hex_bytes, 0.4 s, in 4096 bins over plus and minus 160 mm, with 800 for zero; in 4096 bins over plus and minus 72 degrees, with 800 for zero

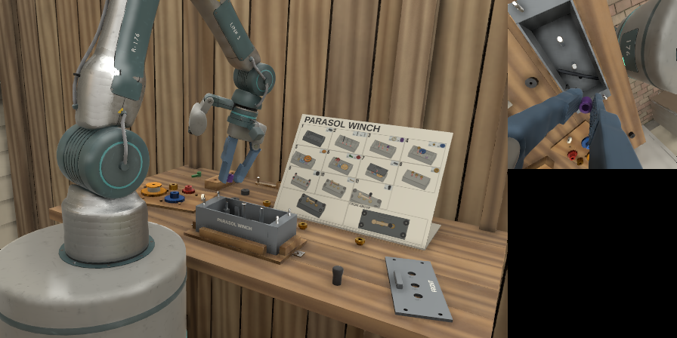R -56 320 1057, -24 97 -7, -93 -25 -28, 18. Base. Camera 465, 1 27 96, 100 -4 0

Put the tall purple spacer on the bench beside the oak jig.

6D07228568207CA8BFD6D800800800
